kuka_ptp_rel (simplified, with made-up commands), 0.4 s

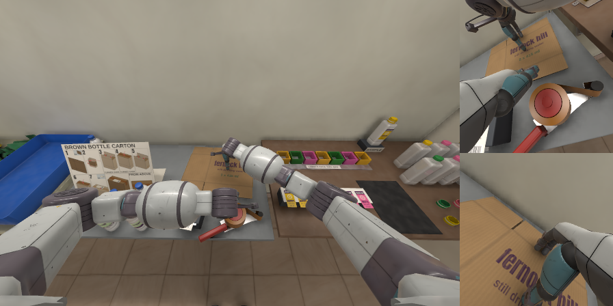R joints 58 18 -65 76 19 -63 54, 788 19 792, 1 0 -100, 100 6 1, 95, tips 21 0 154, 33 116 155, 9 115 154. L joints 59 35 -88 127 27 -96 98, 411 5 842, -24 -4 -97, -96 -16 25, 35, tips 72 -128 92, 37 -177 120, 6 -189 126. Torso joints 550. Base. Head 0 46. Camera 130 1 1532, 70 0 -71, 0 -100 0

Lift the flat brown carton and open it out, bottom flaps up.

R: PTP_REL {A1 1.52, A2 1.29, A3 -0.40, A4 -2.54, A5 5.32, A6 5.29, A7 -8.21}
R: GRIP(94.2)
R: SET_thumb({thumb_x 0.0, thumb_y -0.4, thumb_z -1.0})
R: SET_middle({middle_x 1.0, middle_y 0.7, middle_z 0.1})
L: PTP_REL {A1 0.02, A2 0.06, A3 0.02, A4 0.05, A5 0.00, A6 0.03, A7 -0.01}
